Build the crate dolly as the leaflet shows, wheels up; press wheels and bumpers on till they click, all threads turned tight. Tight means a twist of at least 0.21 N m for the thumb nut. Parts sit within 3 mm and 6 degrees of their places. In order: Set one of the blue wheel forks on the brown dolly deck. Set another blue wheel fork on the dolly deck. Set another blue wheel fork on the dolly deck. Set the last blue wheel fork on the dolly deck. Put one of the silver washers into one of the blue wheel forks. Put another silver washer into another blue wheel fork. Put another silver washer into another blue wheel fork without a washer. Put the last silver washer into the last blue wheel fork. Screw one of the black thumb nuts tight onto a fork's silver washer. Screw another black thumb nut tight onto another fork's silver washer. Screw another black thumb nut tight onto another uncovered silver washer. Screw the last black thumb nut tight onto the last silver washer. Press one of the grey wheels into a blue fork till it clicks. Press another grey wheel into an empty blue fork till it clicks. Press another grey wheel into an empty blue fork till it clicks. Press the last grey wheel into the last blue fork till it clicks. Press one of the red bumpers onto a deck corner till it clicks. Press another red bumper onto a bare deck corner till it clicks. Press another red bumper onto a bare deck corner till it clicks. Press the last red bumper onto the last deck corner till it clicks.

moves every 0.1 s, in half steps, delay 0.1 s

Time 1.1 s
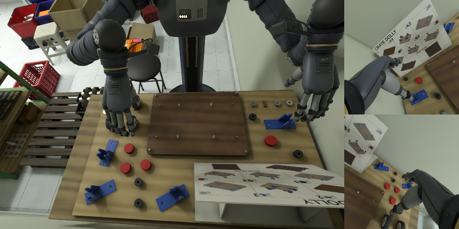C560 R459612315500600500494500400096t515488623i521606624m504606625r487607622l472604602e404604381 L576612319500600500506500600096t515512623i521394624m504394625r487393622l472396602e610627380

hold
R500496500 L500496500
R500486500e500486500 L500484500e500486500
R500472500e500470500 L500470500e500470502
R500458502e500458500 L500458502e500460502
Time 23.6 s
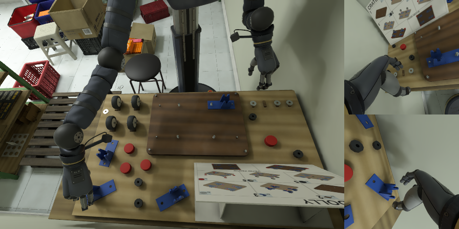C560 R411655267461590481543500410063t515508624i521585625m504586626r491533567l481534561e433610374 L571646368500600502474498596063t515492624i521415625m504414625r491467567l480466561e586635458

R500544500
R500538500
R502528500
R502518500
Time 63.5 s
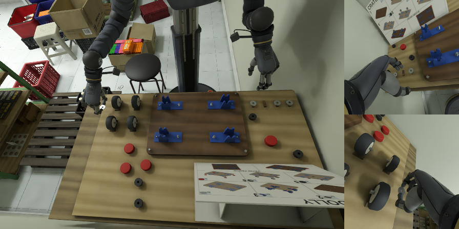C560 R403660359490599501480499402010t517529607i518564608m506544565r490541558l479540552e422618460 L571646368500600502474498596063t515492624i521415625m504414625r491467567l480466561e586635458

R573442465502482500500
R588460456500478500500
R594472456500478498500
R594480456500476498500
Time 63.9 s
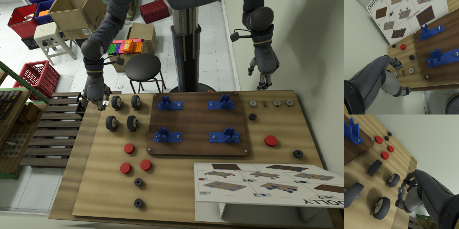C560 R422647350490599500496500400010t518529607i518564608m506544564r490542558l478541552e419620450 L571646368500600502474498596063t515492624i521415625m504414625r491467567l480466561e586635458

R596486454500476500500
R596492454500476500500
R596496454500476498500
R596502454500476498500
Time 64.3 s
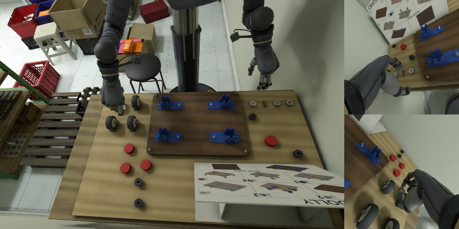C560 R443645340490599498515500401010t518529607i518564608m506544564r490542558l478541552e419624435 L571646368500600502474498596063t515492624i521415625m504414625r491467567l480466561e586635458

R598504454500476500500
R596508456500476500500
R596512456500476498500
R596520456500476498500
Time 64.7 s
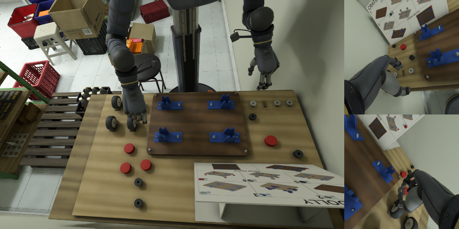C560 R462647331490599497531501405010t518529607i518564608m506544564r490542558l478541552e426627419 L571646368500600502474498596063t515492624i521415625m504414625r491467567l480466561e586635458

R594526456500476498500
R588536458500478500500
R578546463498480500500
R557554474498486498500
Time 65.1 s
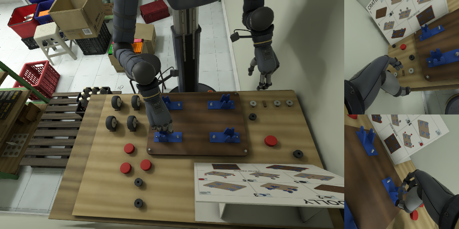C560 R482654321490599496547501412010t518529607i518564608m506544564r490542558l478541552e435629407 L571646368500600502474498596063t515492624i521415625m504414625r491467567l480466561e586635458

R535556486500492498500e528510499
R516536495
hold
hold
